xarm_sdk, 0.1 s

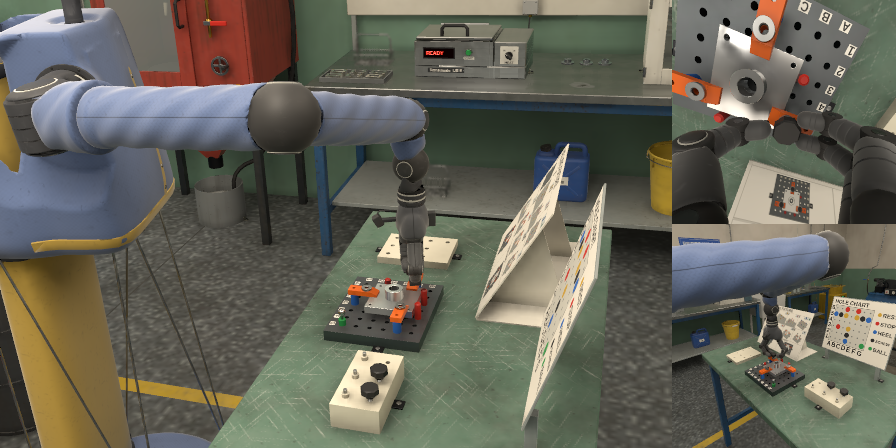R 772 -81 77, 0 0 -100, -12 99 0, 29, tips 0 -27 158, 15 24 159, -15 25 160. Base. Camera 871 -1678 945, -15 90 -42, 99 14 -6
arm.set_servo_cartesian([772.4, -81.2, 77.3, -179.8, 0.2, -173.2])
arm.set_gripper_position(162)
arm.move_thumb(0.0, -26.8, 158.1)
arm.move_index(15.2, 24.3, 159.0)
arm.move_middle(-15.2, 25.3, 159.8)
base.move(0.0, 0.0, 0.0)

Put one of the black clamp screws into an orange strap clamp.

arm.set_servo_cartesian([773.5, -81.3, 76.9, -179.9, 0.2, -148.7])
arm.set_gripper_position(160)
arm.move_index(15.2, 23.8, 158.8)
arm.move_middle(-15.2, 25.0, 159.7)
